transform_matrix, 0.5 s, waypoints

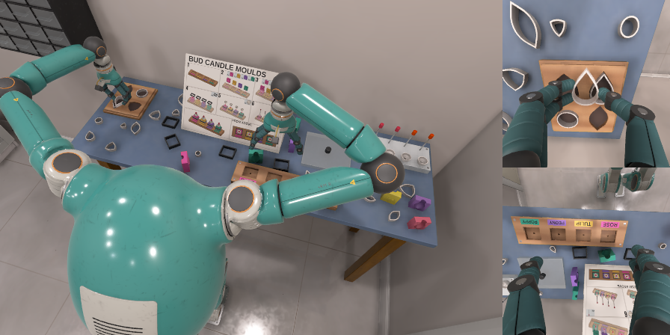R 332 -279 211, 0 0 -100, 0 100 0, 126, tips 0 -75 146, 12 74 147, -12 74 147. L 563 386 65, 1 -1 -100, 9 100 -1, 33, tips 0 25 145, 12 -24 147, -12 -25 147. Base. Camera -233 -288 929, 55 8 -83, 18 -98 3
right matrix: -1.000 0.000 0.001 0.332 0.000 1.000 0.000 -0.279 -0.001 0.000 -1.000 0.211; gripper: 0.126; thumb: 0.000 -0.075 0.146; index: 0.012 0.074 0.147; middle: -0.012 0.074 0.147
left matrix: -0.996 0.093 0.007 0.563 0.093 0.996 -0.009 0.386 -0.008 -0.009 -1.000 0.065; gripper: 0.033; thumb: 0.000 0.025 0.145; index: 0.012 -0.024 0.147; middle: -0.012 -0.025 0.147
base: 0.000 0.000 0.000

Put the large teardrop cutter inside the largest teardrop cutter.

left matrix: -0.997 0.070 0.013 0.585 0.070 0.998 -0.002 0.417 -0.013 -0.001 -1.000 0.050; gripper: 0.019; thumb: 0.000 0.016 0.143; index: 0.012 -0.016 0.145; middle: -0.012 -0.017 0.145
